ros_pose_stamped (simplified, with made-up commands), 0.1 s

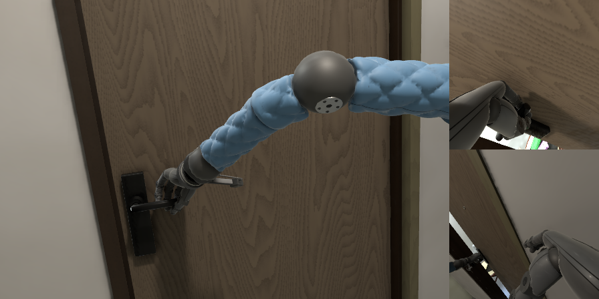R 288 86 1341, -22 81 -54, 96 27 2, 96, tips 17 -13 122, 29 106 124, 6 107 125, -18 107 121. L 365 826 1035, 24 41 -88, -93 -16 -32, 0, tips 17 -42 121, 24 -52 125, 6 -54 124, -15 -69 121. Camera -578 809 1406, 96 -12 -25, -15 -98 -11
right_pose: {position: {x: 0.2878, y: 0.0858, z: 1.3407}, orientation: {x: -0.528, y: -0.701, z: -0.296, w: 0.378}}
right_gripper: {position: 0.0960}
right_thumb: {thumb_x: 0.0168, thumb_y: -0.0127, thumb_z: 0.1219}
right_index: {index_x: 0.0291, index_y: 0.1059, index_z: 0.1235}
right_middle: {middle_x: 0.0056, middle_y: 0.1070, middle_z: 0.1246}
right_ring: {ring_x: -0.0180, ring_y: 0.1068, ring_z: 0.1211}
left_pose: {position: {x: 0.3648, y: 0.8258, z: 1.0354}, orientation: {x: -0.761, y: 0.602, z: 0.035, w: 0.241}}
left_gripper: {position: 0.0000}
left_thumb: {thumb_x: 0.0172, thumb_y: -0.0415, thumb_z: 0.1213}
left_index: {index_x: 0.0239, index_y: -0.0520, index_z: 0.1247}
left_middle: {middle_x: 0.0056, middle_y: -0.0536, middle_z: 0.1237}
left_ring: {ring_x: -0.0146, ring_y: -0.0691, ring_z: 0.1206}

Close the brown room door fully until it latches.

right_pose: {position: {x: 0.2867, y: 0.0851, z: 1.3410}, orientation: {x: -0.527, y: -0.701, z: -0.297, w: 0.377}}
left_pose: {position: {x: 0.3374, y: 0.8193, z: 1.0381}, orientation: {x: -0.765, y: 0.595, z: 0.039, w: 0.245}}
left_thumb: {thumb_x: 0.0182, thumb_y: -0.0476, thumb_z: 0.1193}
left_index: {index_x: 0.0229, index_y: -0.0440, index_z: 0.1217}
left_middle: {middle_x: 0.0056, middle_y: -0.0526, middle_z: 0.1237}
left_ring: {ring_x: -0.0148, ring_y: -0.0685, ring_z: 0.1203}
